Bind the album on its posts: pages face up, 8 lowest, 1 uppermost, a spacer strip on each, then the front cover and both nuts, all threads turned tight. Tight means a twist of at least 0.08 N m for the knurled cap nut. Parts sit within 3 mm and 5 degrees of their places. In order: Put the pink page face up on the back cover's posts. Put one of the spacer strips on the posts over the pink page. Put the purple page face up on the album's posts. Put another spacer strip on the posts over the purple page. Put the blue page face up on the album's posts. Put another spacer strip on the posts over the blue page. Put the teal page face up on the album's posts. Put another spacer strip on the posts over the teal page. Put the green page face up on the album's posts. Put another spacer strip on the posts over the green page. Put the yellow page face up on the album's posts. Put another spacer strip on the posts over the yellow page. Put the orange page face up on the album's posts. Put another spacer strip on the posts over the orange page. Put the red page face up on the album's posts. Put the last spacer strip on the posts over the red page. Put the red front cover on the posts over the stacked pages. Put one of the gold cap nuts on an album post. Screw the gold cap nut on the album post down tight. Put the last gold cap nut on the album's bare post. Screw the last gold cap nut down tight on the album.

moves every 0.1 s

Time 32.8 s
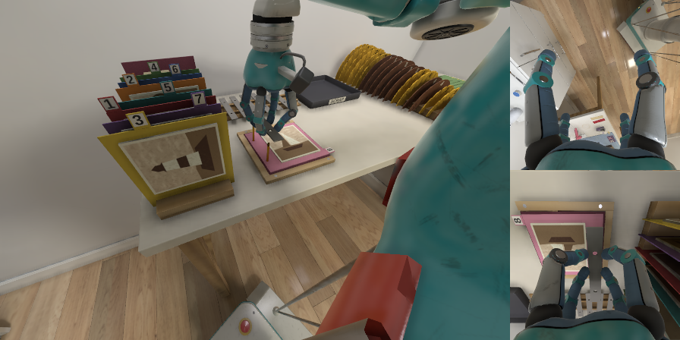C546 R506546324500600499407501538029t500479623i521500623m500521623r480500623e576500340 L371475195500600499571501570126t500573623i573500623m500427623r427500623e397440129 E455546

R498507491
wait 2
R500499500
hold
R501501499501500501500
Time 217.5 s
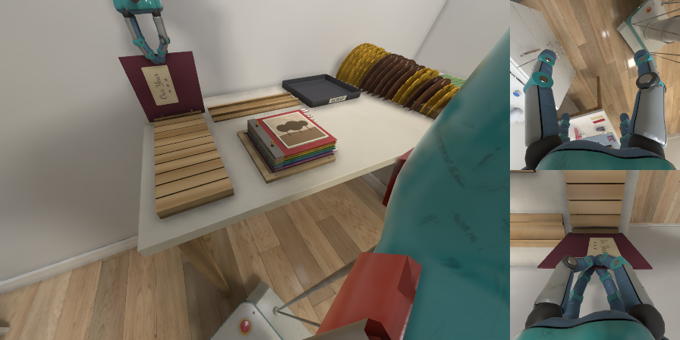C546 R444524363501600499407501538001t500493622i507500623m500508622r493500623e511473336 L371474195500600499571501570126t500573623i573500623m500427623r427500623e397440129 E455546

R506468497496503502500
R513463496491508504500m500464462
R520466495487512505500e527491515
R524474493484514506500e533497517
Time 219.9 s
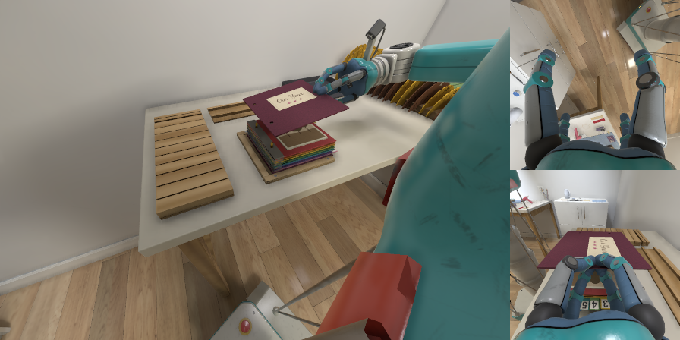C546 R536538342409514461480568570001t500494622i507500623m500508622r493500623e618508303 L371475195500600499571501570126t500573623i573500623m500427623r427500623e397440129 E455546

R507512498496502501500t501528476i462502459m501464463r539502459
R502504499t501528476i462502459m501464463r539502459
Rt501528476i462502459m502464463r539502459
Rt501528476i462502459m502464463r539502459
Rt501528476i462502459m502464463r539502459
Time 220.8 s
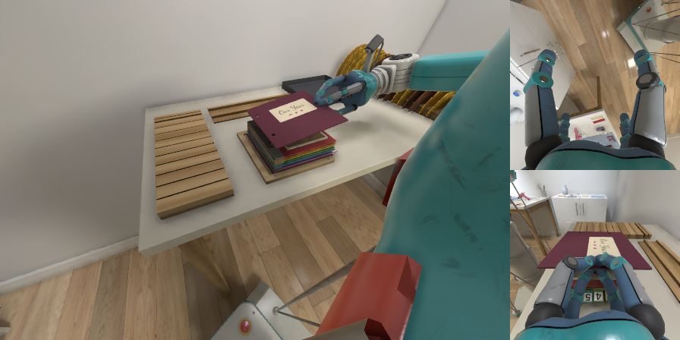C546 R537542342409517462483568571001t500494622i507500623m500508622r493500623e618510301 L371475195500600499571501570126t500573623i573500623m500427623r427500623e397440129 E455546

R499506499t501528476i462502459m502464462r539502459
R500503499t501528476i462502459m502464462r539502459
R500502499t501528476i462502459m502464462r539502459
R500502500t501528476i462502459m502464462r539502459
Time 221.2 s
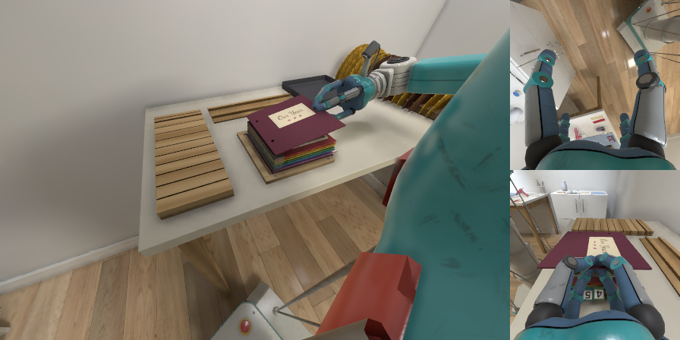C546 R536545341409519462484568572001t500494622i507500623m500508622r493500623e617511301 L371475195500600499571501570126t500573623i573500623m500427623r427500623e397440129 E455546

R500502500t501528476i462502459m502464462r539502459
R501502500t501528476i462502459m502464462r539502459
R501502500t501528476i462502459m502464462r539502459
R501501500t501528476i462502459m502464462r539502459
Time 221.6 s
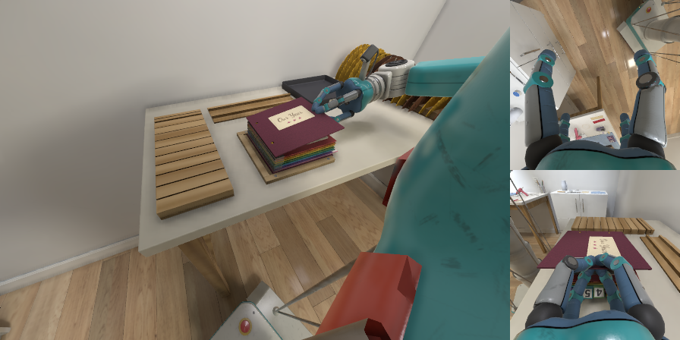C546 R536547341409519463484568572001t500494622i507500623m500508622r493500623e616512301 L371475195500600499571501570126t500573623i573500623m500427623r427500623e397440129 E455546

R501500499t501528477i462502460m502464463r539502460
Rt501527477i462502460m502464463r539502460
R500499499t501527476i462502460m502464462r539502460
Rt501527476i462502460m502464462r539502460
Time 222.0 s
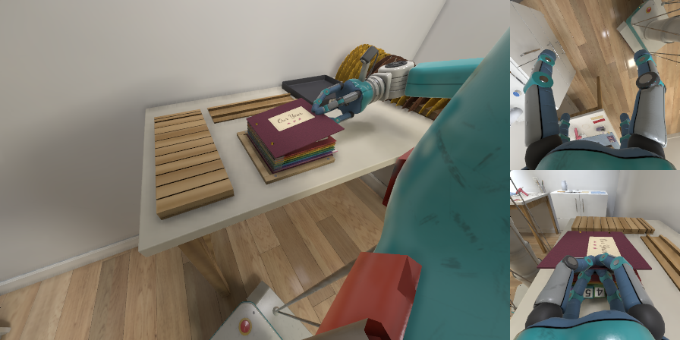C546 R536547341409519463484568572001t500494622i507500623m500508622r493500623e616512301 L371475195500600499571501570126t500573623i573500623m500427623r427500623e397440129 E455546

R499500500t501527476i462502459m502464462r539502459
Rt501527477i462502460m502464463r539502460
R500499501t501527477i462502460m502464463r539502460
R501499501t501527477i462502460m502464463r539502460
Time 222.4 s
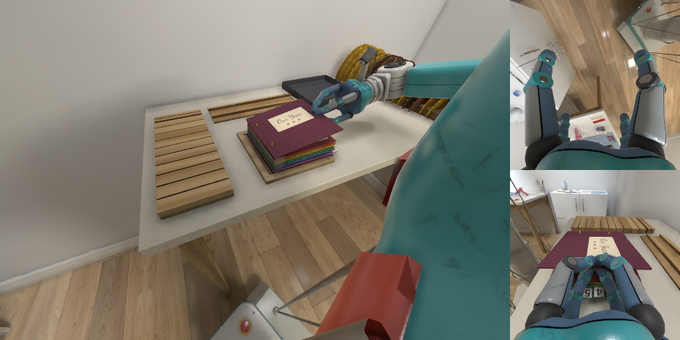C546 R536547341409519463484568572001t500494622i507500623m500508622r493500623e616512301 L371475195500600499571501570126t500573623i573500623m500427623r427500623e397440129 E455546

R501499500t501527477i462502459m502464463r539502460
R501500499t501527477i462502459m502464463r539502460
Rt501527477i462502459m502464463r539502460
Rt501527477i462502460m502464463r539502460
Rt501527477i462503460m502464463r539503460
Rt501527477i462503460m502464463r539503460
Rt501524481i465502467m502467469r535502467
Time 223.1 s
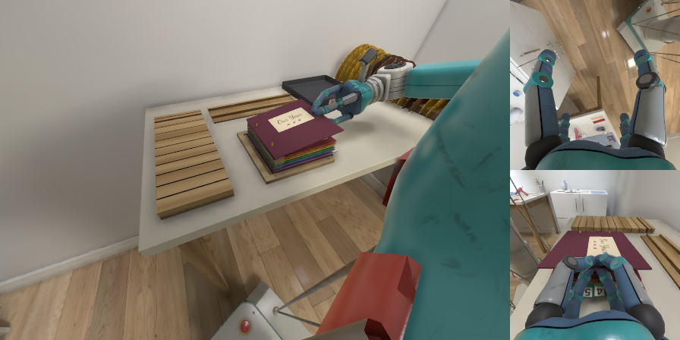C546 R536548341409519463484568572001t500494622i507500623m500508622r493500623e616512301 L371475195500600499571501570126t500573623i573500623m500427623r427500623e397440129 E455546

R500499500500500499500t500511493i483502489m501484489r517502489
Rt500499500i501500500m500501500r499500500
R499498499501500498500t500498500i502500500m500502500r498500500
R499498499501500498500t500498500i503500500m500503500r497500500
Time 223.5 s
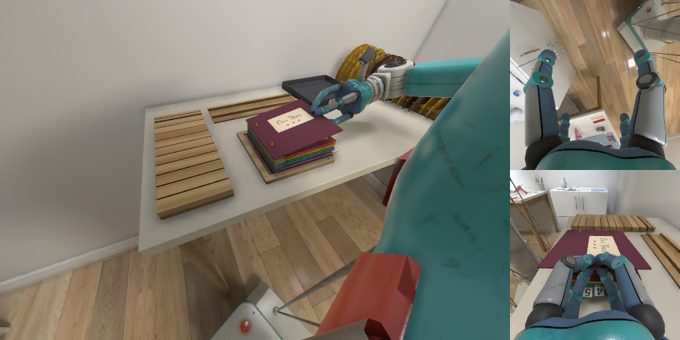C546 R536548341410521463486568572006t500491623i509500623m500510623r490500623e616512301 L371475195500600499571501570126t500573623i573500623m500427623r427500623e397440129 E455546

R500499499501500499500t500497499i503500499m500503499r497500499
Rt500489500i512500500m500511500r489500500
R500499500t500480500i519500500m500519500r481500499
Rt500485501i515500501m500516501r484500500
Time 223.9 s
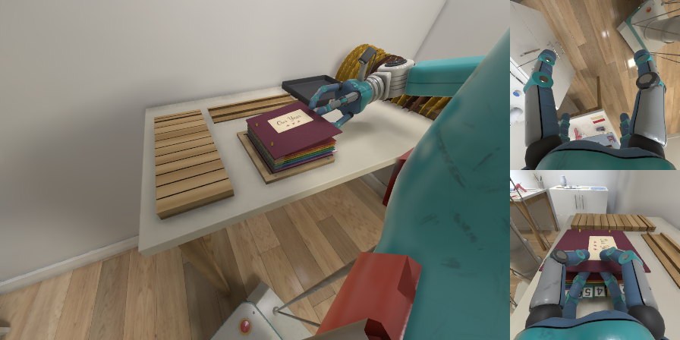C546 R536548341410522463486567573025t500481622i518500623m500519623r482500623e617511301 L371475195500600499571501570126t500573623i573500623m500427623r427500623e397440129 E455546

Rt500493500i509500500m500509500r491500500
Rt500499500i503500500m500502500
hold
R504498501501500498500r500500501
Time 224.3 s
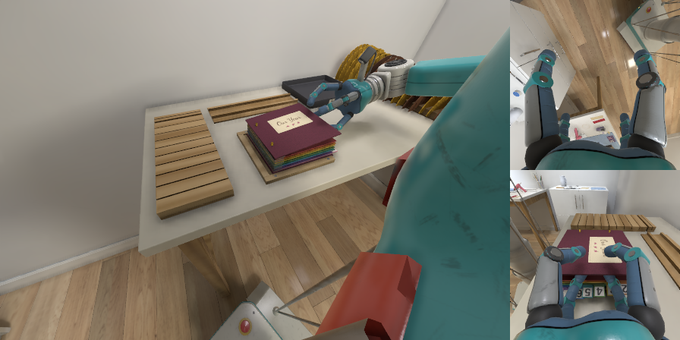C546 R536548341410522463486567573041t500473623i527500623m500527623r474500623e617511301 L371475195500600499571501570126t500573623i573500623m500427623r427500623e397440129 E455546

R514496505503500493500
R523492509505500488500
R525486511507499482500
R517477508510498478500
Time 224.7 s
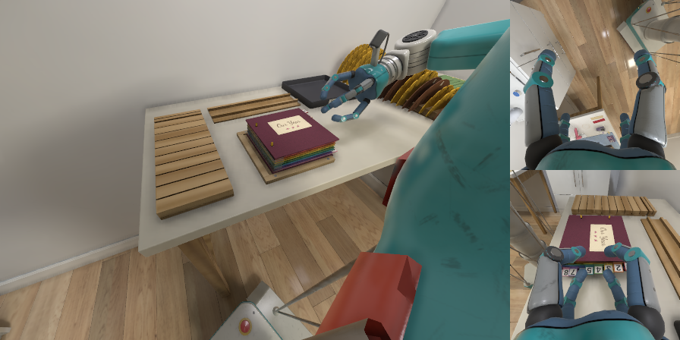C546 R545544345417544465500562579041t500473623i527500623m500527623r474500623e622501303 L371475195500600499571501570126t500573623i573500623m500427623r427500623e397440129 E455546

R499464501511495477500e513439518
R480460493511492478500e501435528
R461467485511490478500e486441536
R456476482511490481500e475447538
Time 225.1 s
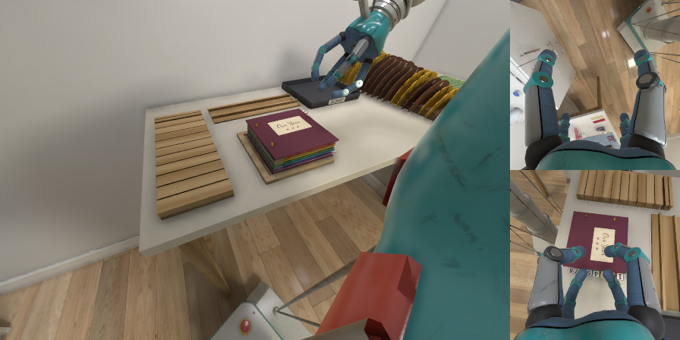C546 R534531341442575467508545589041t500473623i527500623m500527623r474500623e623475315 L371476195500600499571501570126t500573623i573500623m500427623r427500623e397440129 E455546

R466484485509493486500
R477489488506496490500
R481489490506497491500e480480517
R482490490506497491500e484493515
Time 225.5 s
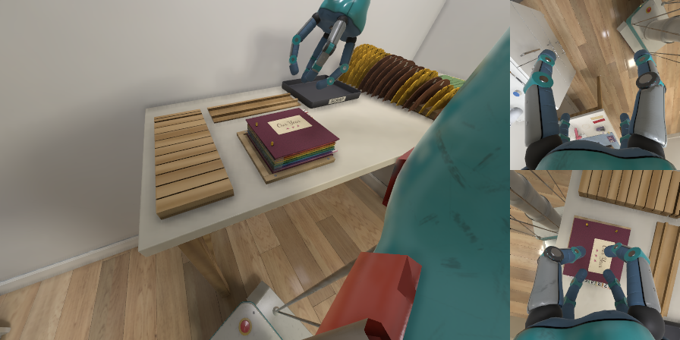C546 R524526336458587472508534594041t500473623i527500623m500527623r474500623e612459326 L371475195500600499571501570126t500573623i573500623m500427623r427500623e397440129 E455546

R482488490506497491500e485506515
R483487490507496490500e483516517
R489490494506497492500
hold
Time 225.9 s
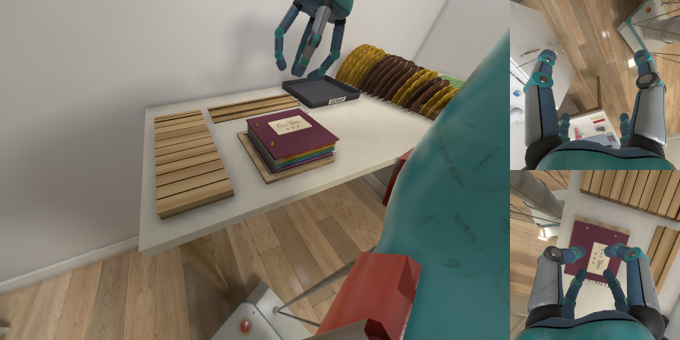C546 R519522333471593478508525597041t500473623i527500623m500527623r474500623e606463332 L371475195500600499571501570126t500573623i573500623m500427623r427500623e397440129 E455546

hold
hold
hold
B499500502
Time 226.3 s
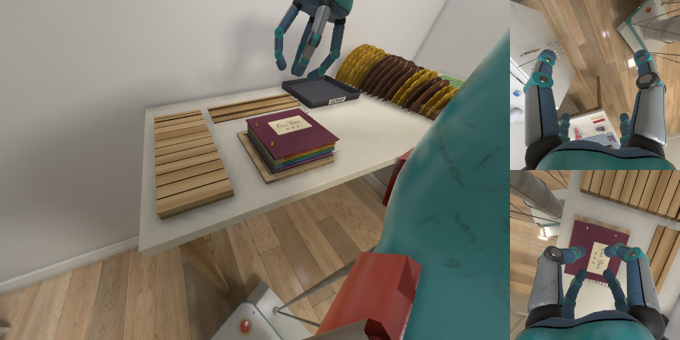C546 R519522333471593478508525596041t500473623i527500623m500527623r474500623e605463332 L371475195500600499571501570126t500573623i573500623m500427623r427500623e397440129 E455546

B498500506
B497500513
B495500519
B493501525
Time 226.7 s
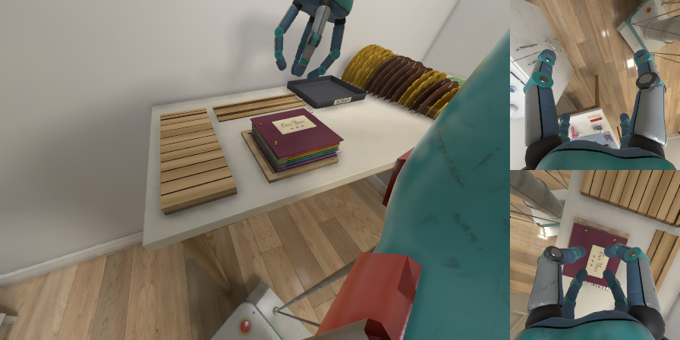C546 R519522333471593478508525596041t500473623i527500623m500527623r474500623e606463332 L371475195500600499571501570126t500573623i573500623m500427623r427500623e396440130 E455546

R500498499 B491501529
L501499498 B489502534
L500499499 B488503539
R500499499 B487503546
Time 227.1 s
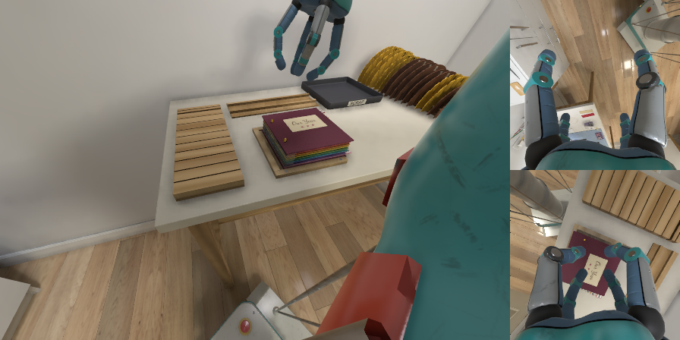C546 R518522333471593478508525596041t500473623i527500623m500527623r474500623e606464332 L371475194500600499571501570126t500573623i573500623m500427623r427500623e396440131 E455546

B485504553
R499499500 L500499499 B484505560
B483506568
L500499499 B481506577
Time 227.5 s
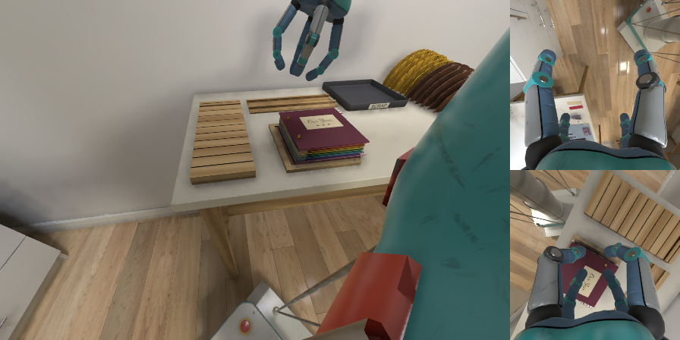C546 R518522333471593478508525596041t500473623i527500623m500527623r474500623e606464332 L371475194500600499571501570126t500573623i573500623m500427623r427500623e395440132 E455546

B480506586
R500499499 B479507594
L500499499 B479508599
B478508603
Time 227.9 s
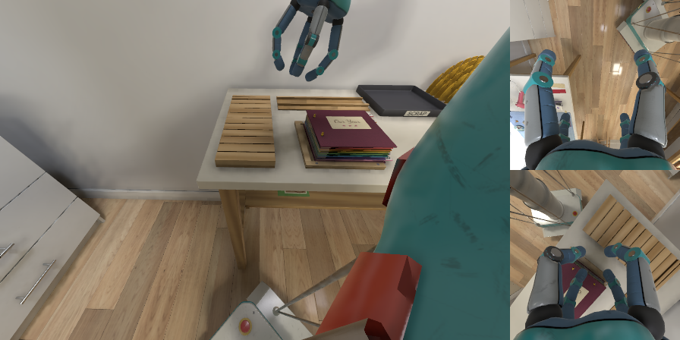C546 R518522333471593478508525596041t500473623i527500623m500527623r474500623e607465331 L371475194500600499571501570126t500573623i573500623m500427623r427500623e394440132 E455546

B477509606
L500499500500499500500 B475510609
B475511611
B474512613
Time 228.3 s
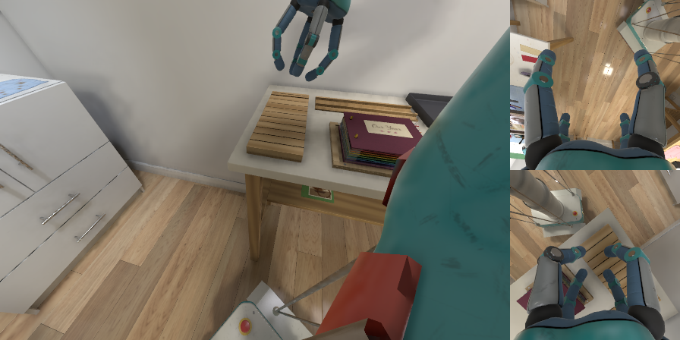C546 R518522333471593478508525596041t500473623i527500623m500527623r474500623e605465333 L371475194500600499571501571126t500573623i573500623m500427623r427500623e398440129 E455546

R499499500 L500499500 B473513615
B472514616
B471516616
B471517616
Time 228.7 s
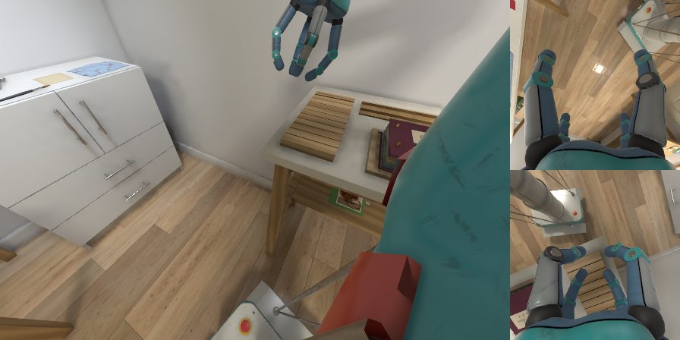C546 R518522333471593478508525596041t500473623i527500623m500527623r474500623e607465331 L371475194500600499571501571126t500573623i573500623m500427623r427500623e394440133 E455546

B471519617
B471520617
B471521616
B471523615
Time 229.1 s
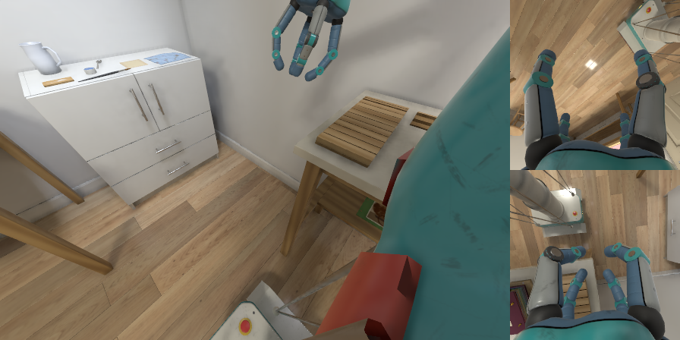C546 R518522333471593478508525596041t500473623i527500623m500527623r474500623e605465333 L371475194500600499571501571126t500573623i573500623m500427623r427500623e398440128 E455546

B471525613
B471526611
B473528608
B475530606
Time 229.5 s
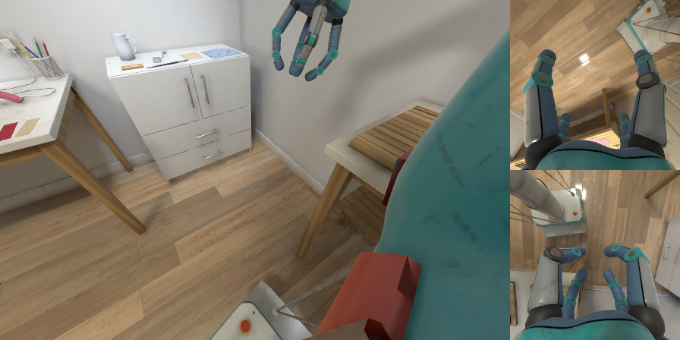C546 R518522333471593478508525596041t500473623i527500623m500527623r474500623e607465332 L371475194500600499571501571126t500573623i573500623m500427623r427500623e394440133 E455546

L499499500 B477531605
B479532602
B483533597
B485534594
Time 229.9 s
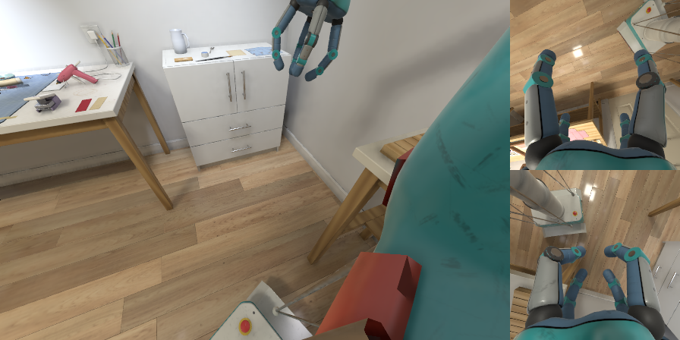C546 R518522333471593478508525596041t500473623i527500623m500527623r474500623e606465332 L371475193500600500571501571126t500573623i573500623m500427623r427500623e395440132 E455546

B486534592
B487534588
L501498501 B489536581
R500499500 B489536578
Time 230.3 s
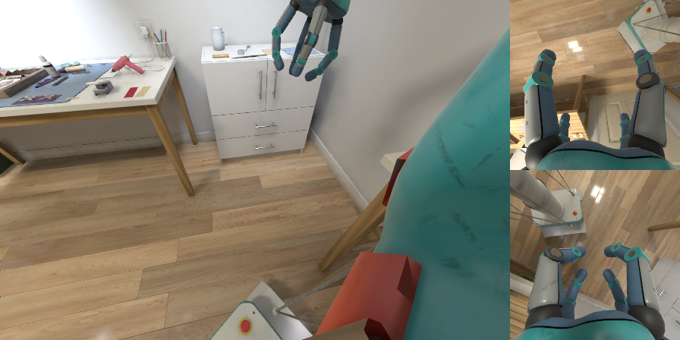C546 R518522333471593478508525596041t500473623i527500623m500527623r474500623e606465332 L371475194500600499571501571126t500573623i573500623m500427623r427500623e396440131 E455546

B490537574
B491538568
B493539562
L499500501500501500500 B494539558
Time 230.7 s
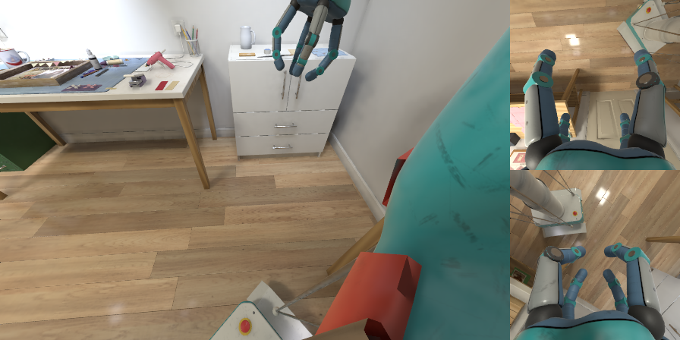C546 R518522333471593478508525596041t500473623i527500623m500527623r474500623e606465331 L371475194500600499571501571126t500573623i573500623m500427623r427500623e396440131 E455546

R500499500 B495540547
B496540536
L502498500 B498541530
B499542518
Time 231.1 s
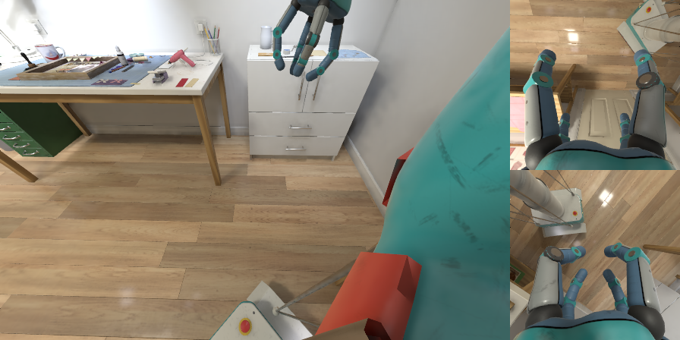C546 R518522333471593478508525597041t500473623i527500623m500527623r474500623e606464332 L371475194499600500571501570126t500573623i573500623m500427623r427500623e397440130 E455546

R499499500 B499542503
R502499500 L501498502 B497543494
B492542486
B486541490
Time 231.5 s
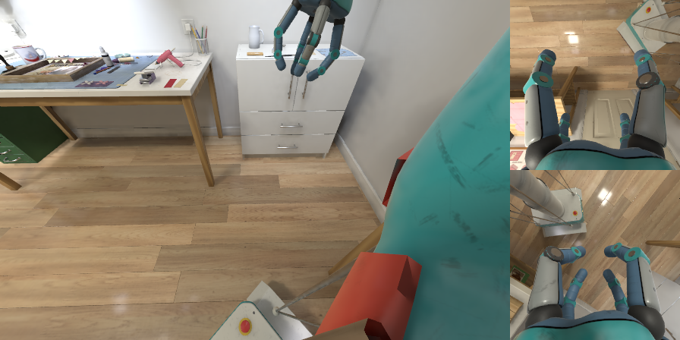C546 R519522333471593478508525596041t500473623i527500623m500527623r474500623e605464332 L371475195500600499571501570126t500573623i573500623m500427623r427500623e397440129 E455546

B482539493
B479538487
B476537479
R501499500 L500499500 B472536473
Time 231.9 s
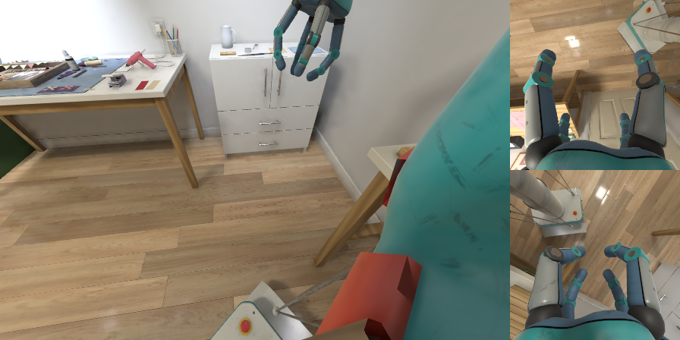C546 R518522333471593478508525596041t500473623i527500623m500527623r474500623e605464333 L371475194500600499571501570126t500573623i573500623m500427623r427500623e397440129 E455546

B468534468
B465532463
L501499500 B463530458
R501499500500501500500 B460528452
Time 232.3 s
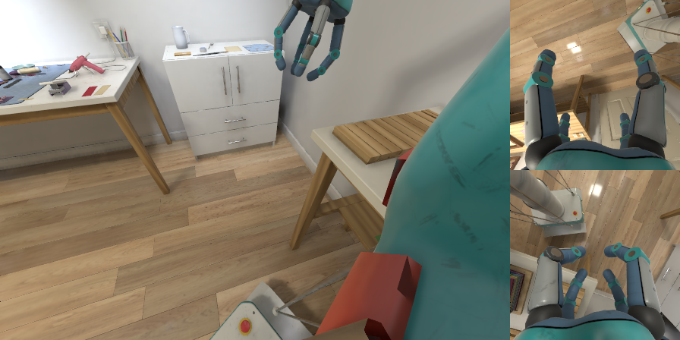C546 R519522333471593478508525596041t500473623i527500623m500527623r474500623e601464337 L371475195500600499571501570126t500573623i573500623m500427623r427500623e398440128 E455546

B458527447
B457524444
L500499500 B456522443
B455520439
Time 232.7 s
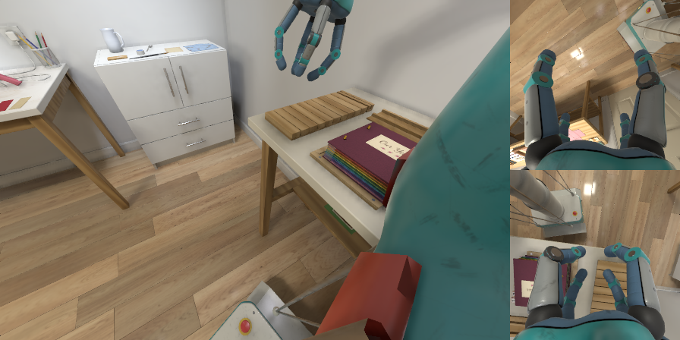C546 R519522333470593478509525596041t500473623i527500623m500527623r474500623e600463337 L371475195500600499571501570126t500573623i573500623m500427623r427500623e398440128 E455546

B455518437
B455515437
R500499500 B456513437
B457511436
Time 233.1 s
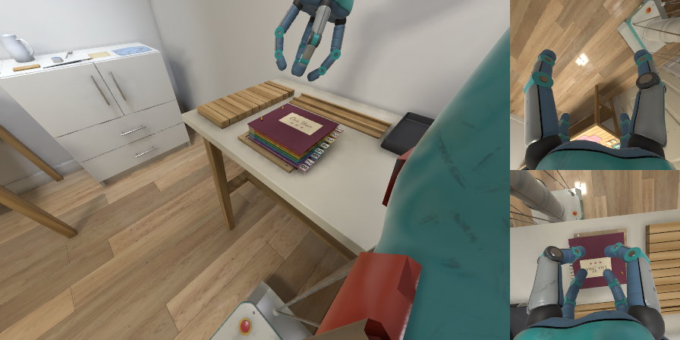C546 R519522333470593478509525596041t500473623i527500623m500527623r474500623e600463337 L371475195500600499571501570126t500573623i573500623m500427623r427500623e398440128 E455546

B457509437
B458507439
R500499500 L500499500 B459506438
B460504436
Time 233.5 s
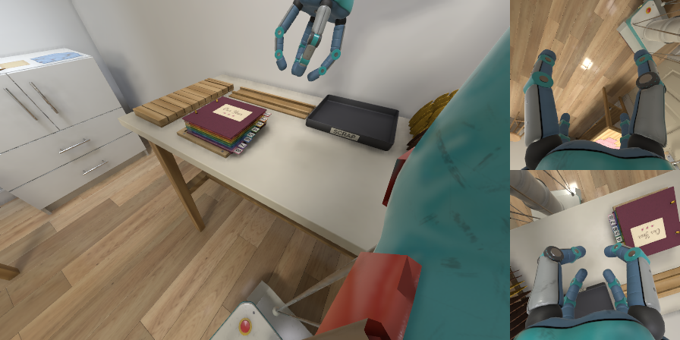C546 R519522333470593478509525596041t500473623i527500623m500527623r474500623e605463332 L371475195500600499571501570126t500573623i573500623m500427623r427500623e397440130 E455546

B462503437
B465501440
B467500441
B469500443
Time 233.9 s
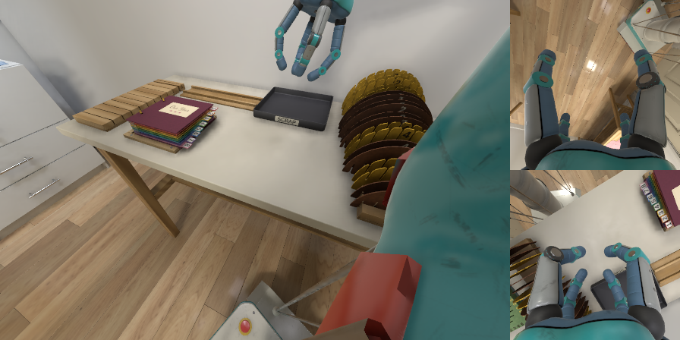C546 R519522333470593478509525596041t500473623i527500623m500527623r474500623e602463335 L371475195500600499571501570126t500573623i573500623m500427623r427500623e397440129 E455546

B473499446
B476498451
B479497456
B483497462
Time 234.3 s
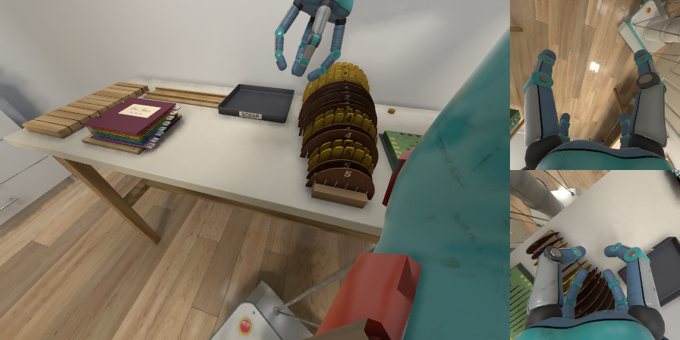C546 R519522333470593478509525596041t500473623i527500623m500527623r474500623e605463332 L371475195500600499571501570126t500573623i573500623m500427623r427500623e397440130 E455546

L500499499 B487496468
R499499501 B491496474
L500499500 B495495482
R499499500 L500499499
